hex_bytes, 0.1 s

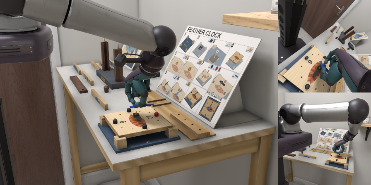R -15 328 833, 2 100 1, -50 1 86, 5, tips 18 32 107, 18 59 108, 7 45 64, -10 41 58, -22 42 52. Base. Camera 410, -1 32 95, 100 2 0

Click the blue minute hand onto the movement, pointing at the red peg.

8027FD811800800800FFF800800800800800800800800800800800800800800800800800800
